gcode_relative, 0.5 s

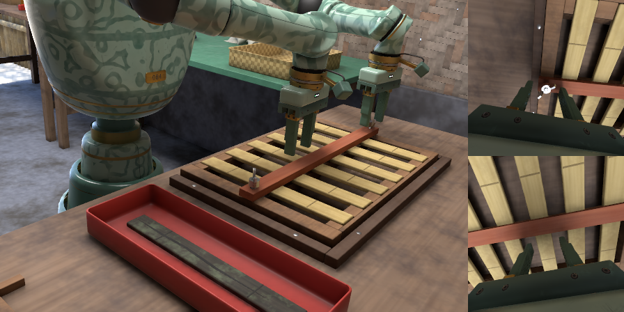R 500 66 61, 0 0 -100, 4 -100 0, 52. L 537 330 68, 0 0 -100, -13 -99 0, 52. Base. Camera 919 -671 392, -57 72 -40, 77 64 7

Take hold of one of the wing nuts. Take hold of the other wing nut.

T1 G91 G1 X14.8 Y-83.2 Z31.7 A0.1 B0.0 C45.6 S52.0
T2 G91 G1 X0.0 Y-0.1 Z-0.3 A0.3 B0.1 C52.0 S51.7
